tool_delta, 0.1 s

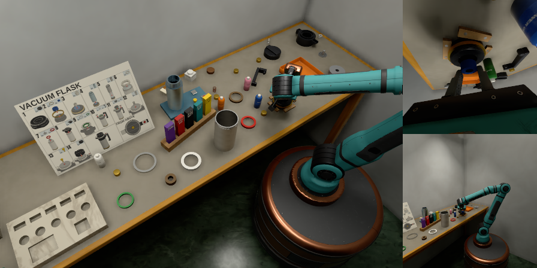R 376 954 934, 29 76 59, -90 0 44, 34. Camera 1017, 0 80 60, 100 -1 0

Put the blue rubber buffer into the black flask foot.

R504500504500500500490
